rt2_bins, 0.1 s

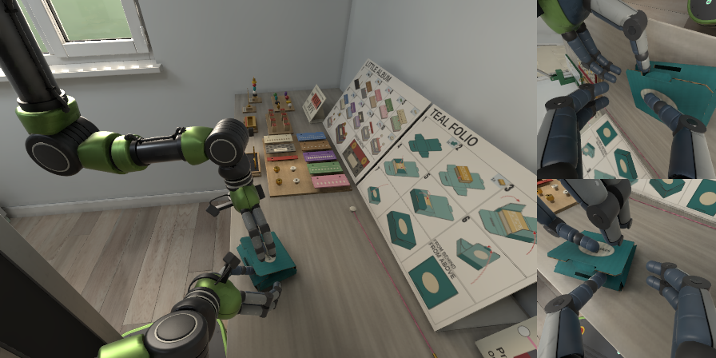R 358 -71 849, 77 30 -57, 43 -90 11, 55, tips 0 -37 146, 12 35 146, -12 35 146. L 380 -25 885, 9 -74 -67, 6 67 -74, 48, tips 0 33 146, 12 -32 147, -12 -32 147. Base. Camera 295 -342 1346, 24 74 -63, 94 -33 -3

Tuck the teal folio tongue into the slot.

0 127 134 127 128 128 128 144 128 128 128 128 128 128 128 128 128 128 128 128 128 128 128 155 128 128 128 128 128 128 128 128 128 128 128 128
